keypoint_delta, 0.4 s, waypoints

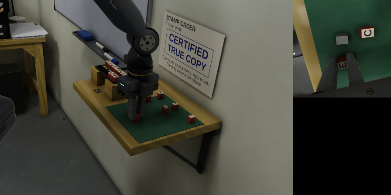R 10 449 745, 0 100 0, 75 0 66, 19. Base. Camera 1304, 4 47 88, 100 -9 0

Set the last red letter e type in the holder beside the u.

R500495500513501511486501487 B500500500
